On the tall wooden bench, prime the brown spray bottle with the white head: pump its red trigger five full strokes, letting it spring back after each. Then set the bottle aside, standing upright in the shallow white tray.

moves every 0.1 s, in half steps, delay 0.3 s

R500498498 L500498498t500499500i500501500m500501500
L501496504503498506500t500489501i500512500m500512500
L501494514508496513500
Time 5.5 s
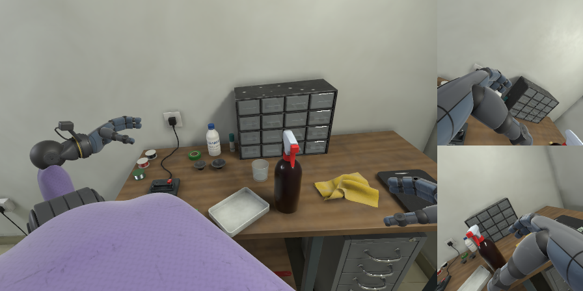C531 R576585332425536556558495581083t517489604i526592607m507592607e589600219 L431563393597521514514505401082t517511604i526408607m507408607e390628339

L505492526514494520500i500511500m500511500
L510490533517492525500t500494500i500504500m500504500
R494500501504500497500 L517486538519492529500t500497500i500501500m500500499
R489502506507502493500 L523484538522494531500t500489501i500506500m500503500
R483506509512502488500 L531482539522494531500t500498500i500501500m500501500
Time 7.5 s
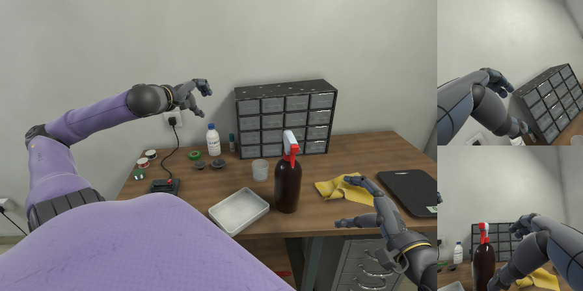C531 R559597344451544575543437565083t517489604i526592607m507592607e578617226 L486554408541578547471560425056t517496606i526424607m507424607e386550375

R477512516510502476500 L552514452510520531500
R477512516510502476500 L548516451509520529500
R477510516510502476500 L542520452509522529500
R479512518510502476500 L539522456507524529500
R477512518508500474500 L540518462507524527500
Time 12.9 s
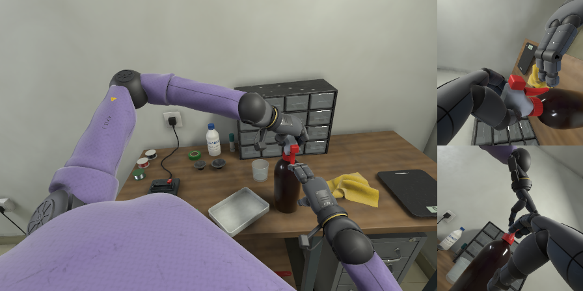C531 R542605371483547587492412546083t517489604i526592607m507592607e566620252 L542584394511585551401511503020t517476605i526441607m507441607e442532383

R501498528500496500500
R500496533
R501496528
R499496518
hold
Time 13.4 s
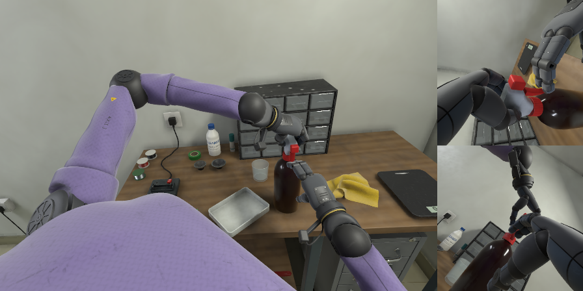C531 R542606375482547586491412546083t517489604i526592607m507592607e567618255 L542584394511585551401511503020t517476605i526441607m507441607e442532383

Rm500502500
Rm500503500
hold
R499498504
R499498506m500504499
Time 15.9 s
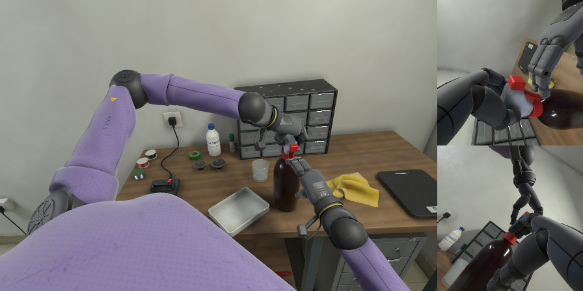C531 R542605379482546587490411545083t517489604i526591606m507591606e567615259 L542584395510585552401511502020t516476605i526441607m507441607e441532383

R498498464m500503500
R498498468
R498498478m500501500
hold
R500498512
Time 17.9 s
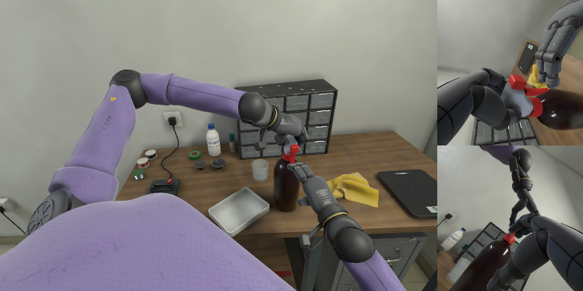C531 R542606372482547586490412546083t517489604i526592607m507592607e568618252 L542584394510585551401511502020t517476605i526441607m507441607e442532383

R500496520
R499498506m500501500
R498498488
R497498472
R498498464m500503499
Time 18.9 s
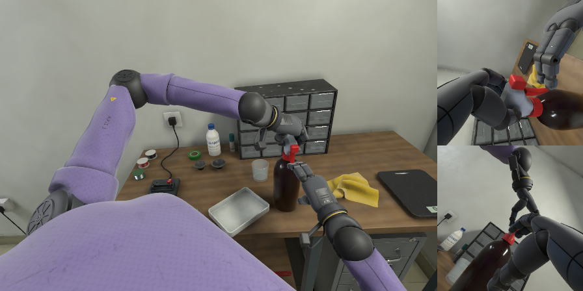C531 R542605372482547586490412546083t517489604i526592606m507592606e568618252 L542584394510585551401511502020t517476605i526441607m507441607e442532383

R498496535
R499498531
R500498520m500501500
R499498506m500502500
R498498486
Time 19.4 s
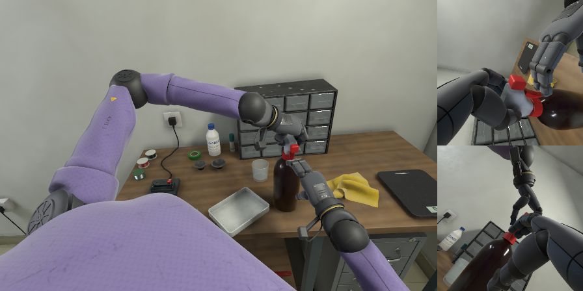C531 R542605378482547586490412546083t517489604i526591607m507591607e567616257 L542584394510585551401511502020t517476605i526441607m507441607e442532383

R497498470m500503500
R497498460m500504500
R498498454
R504498444m500501500
R511496437
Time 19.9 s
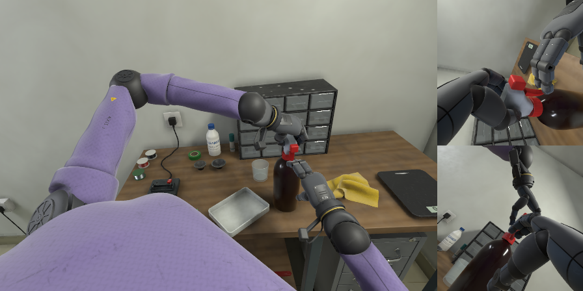C531 R542605375482547587490411545083t517489604i526591607m507591607e567617256 L542584394510585551401511502020t517476605i526441607m507441607e442532383

R513498437
R509500439m500499500
R508498454
R505496471 Li500521490
hold
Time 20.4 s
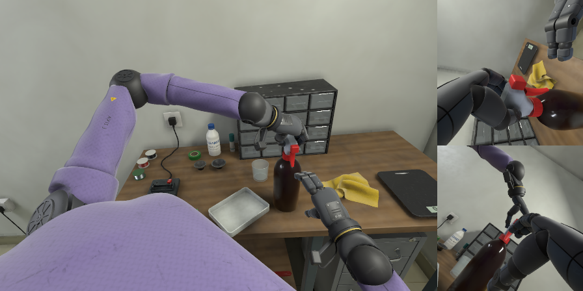C531 R545606358482547586490412546083t517489604i526592607m507592607e571621240 L542584394510585551401511502020t517476605i526441607m507441607e442531383

R499498496
hold
hold
L497482496
L495458497500502500500
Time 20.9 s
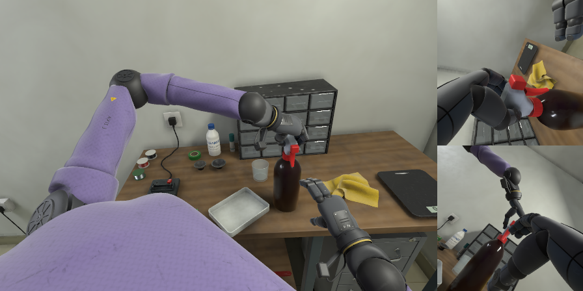C531 R545605355482547586490412546083t517489604i526592607m507592607e572621236 L542584394510585551401511502020t517476605i526441607m507441607e442531383

L481436495500508498500e471486497
L460434491500516498500e447492501
L437454489500518500500e432500504
L425478487500518500500e422512506
L418490486500518500500e416526507
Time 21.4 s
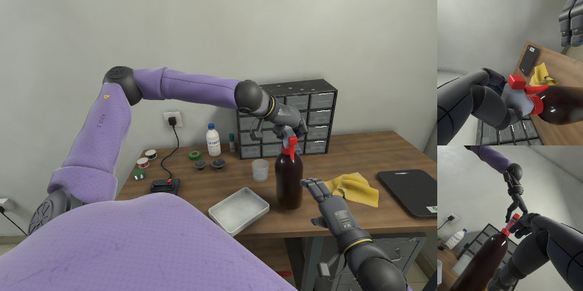C531 R546605355482547586490412546083t517489604i526592607m507592607e572621236 L539576393512586550401511506020t519477605i526441606m507441606e438529382

L416494487498518500500
L418494486498516500500
L420496486500516500500t501473489m500511496
L426496485500516500500
R499498496 L433496488500514500500
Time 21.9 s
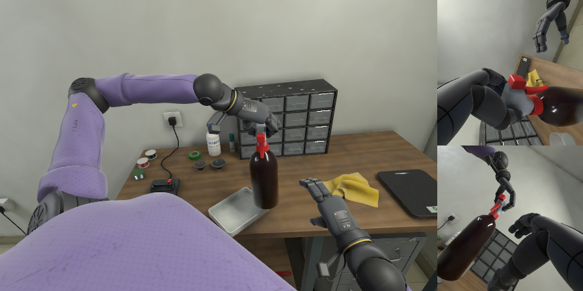C531 R545605355482547586490412546083t517489604i526592607m507592607e572621236 L519572391520586547403511523020t519477605i526441606m507441606e416534383

L448496491500512500500
L464496492500508500500
L481496493
hold
hold
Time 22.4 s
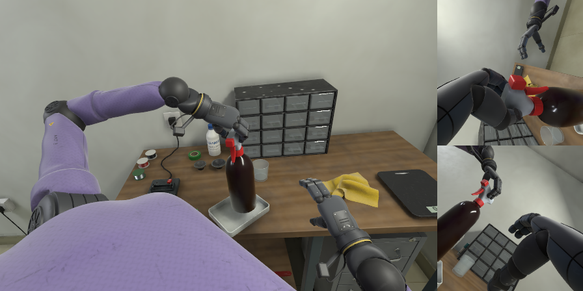C531 R545605355482547586490412546083t517489604i526592607m507592607e572621236 L501572389527585544407511535020t518477605i526441606m507441606e396545380

hold
hold
hold
hold
hold
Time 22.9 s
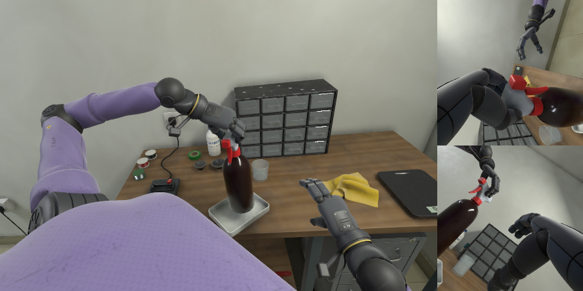C531 R545606355482547586490412546083t517489604i526592607m507592607e572621236 L500572388527586544407511536020t518477605i526441606m507441606e394547380

hold
hold
hold
hold
hold
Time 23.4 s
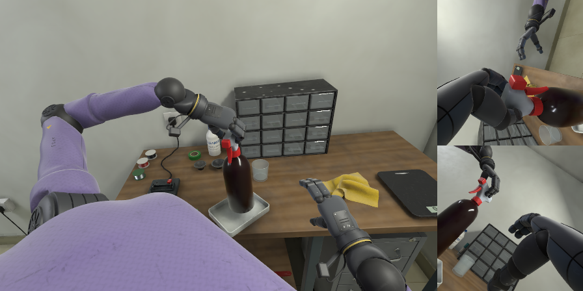C531 R545606355482547586490412546083t517489604i526592607m507592607e572621236 L500572388527586544407511536020t518477605i526441606m507441606e394547380

hold
hold
hold
L496506499502500502500t501473489
L494518501503500504500
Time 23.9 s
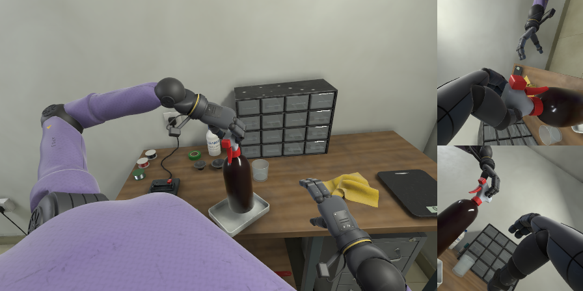C531 R545606355482547586490412546083t517489604i526592607m507592607e572621236 L500572388527586544407511536020t518477605i526441606m507441606e394547380

L494526503
L496528501500502502500
L496526499
L497522496
L497518496
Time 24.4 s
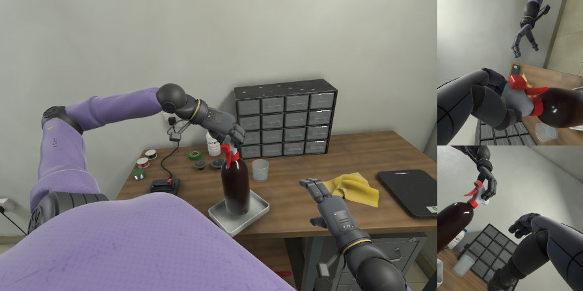C531 R545606355482547586490412546083t517489604i526592607m507592607e572621236 L499577389525586545407508536020t518477605i526441606m507441606e394548380

L499512496
L499508496
L499504496
L499502496
hold
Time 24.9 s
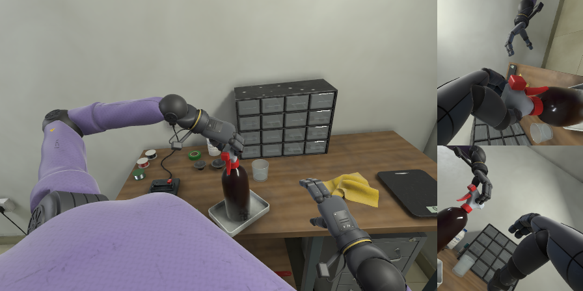C531 R545606355482547586490412546083t517489604i526592607m507592607e572621236 L498583390525586545407508536020t518477605i526442606m507441606e393550380

L500500498500500502500
hold
L500502498t500479493i500516494m500508498
Lt500493498i500506498m500503499
L497500496t500501500i500499500m500499500
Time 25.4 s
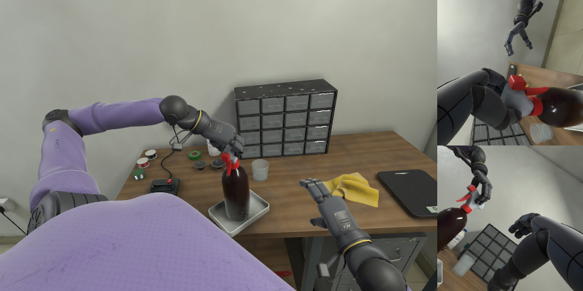C531 R545606355482547586490412546083t517489604i526592607m507592607e572621236 L499584389525586545407508536020t517477605i526442606m507441606e393550380

L498498498t500503500i500497500m500497500
Lt500504500i500495500m500495500
L500496498t500518500i500483500m500486500
L499494496t500528500i500473500m500472500
L497488494t500527499i500474500m500470499
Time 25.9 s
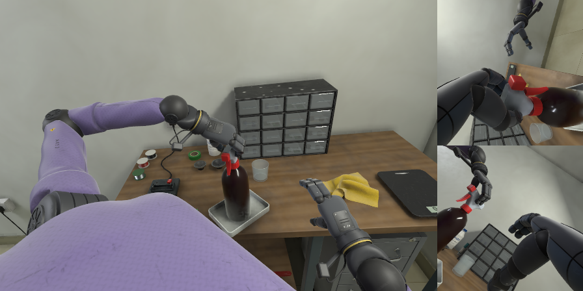C531 R545606355482547586490412546083t517489604i526592607m507592607e572621236 L499584390525586545407508536025t517480605i526439606m507439606e393550380

L497480492m500482499
L496468489t500507498m500493499
L494458487m500499500
L491450483
L490442479e502488498
